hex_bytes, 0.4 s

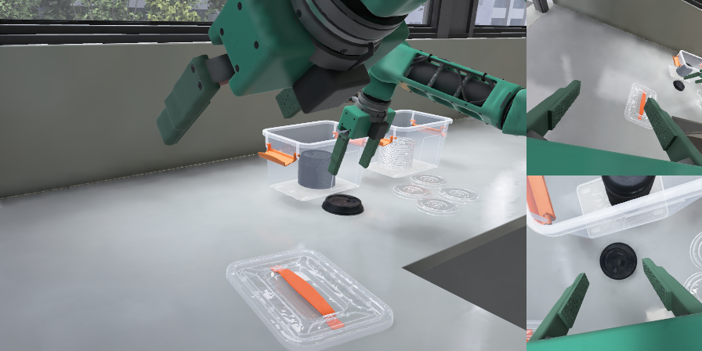R 196 318 1047, -20 95 26, 80 0 61, 86. L -20 81 403, -44 59 68, 80 -8 59, 104. Base. Camera 1321, 1 31 95, 100 -3 0

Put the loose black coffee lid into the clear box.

75F835A5C800800800000800800800800800800000800800800
